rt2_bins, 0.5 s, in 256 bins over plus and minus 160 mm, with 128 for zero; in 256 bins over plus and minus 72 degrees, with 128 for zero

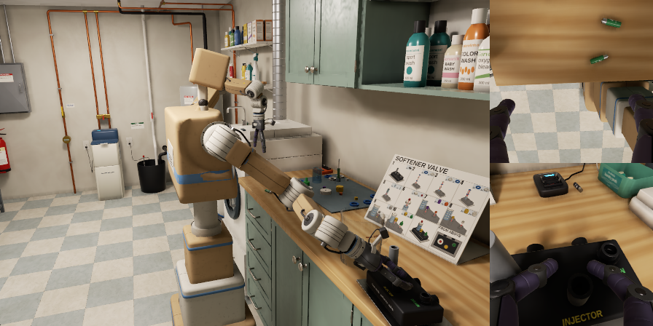R 405 -692 83, 76 -32 -56, -38 -92 0, 33, tips 0 -24 145, 0 26 147. L 365 367 227, 0 0 -100, 0 -100 0, 126, tips 0 75 146, 0 -74 147. Base. Camera -234 -1399 642, 27 93 -26, 96 -29 -2

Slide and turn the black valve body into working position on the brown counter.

0 128 127 168 131 134 127 179 128 125 129 128 128 128 128 128 128 128 128 128 0 128 128 128 128 128 128 128 128 128
